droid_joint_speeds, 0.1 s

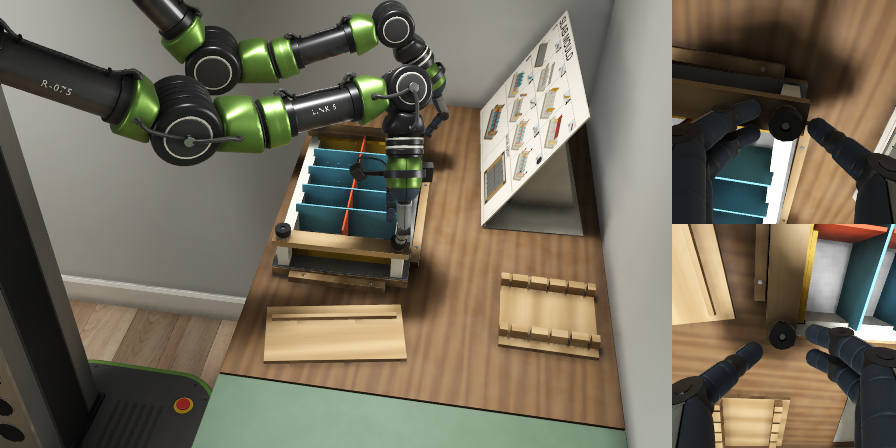R joints -29 49 45 -35 -103 -78, 662 46 989, -2 7 -100, -21 98 7, 36, tips 0 -27 145, 12 26 147, -12 26 147. L joints 18 27 78 9 -70 165, 654 396 957, -7 0 -100, 100 6 -7, 40, tips 0 29 145, 12 -28 147, -12 -28 147. Torso joints 712. Base. Camera 737 -955 1833, -14 75 -64, 98 18 0

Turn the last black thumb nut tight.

[0.00, 0.00, -0.01, 0.00, 0.00, 0.00, 0.71, 0.000, 0.000, 0.000, 0.000, 0.000, 0.000, 0.000, 0.000, 0.000, 0.00, 0.03, -0.03, 0.00, 0.00, 0.00, 0.87, 0.000, -0.040, 0.000, 0.000, 0.042, 0.000, 0.000, 0.040, 0.000, 0.000, 0.000, 0.000, 0.00]
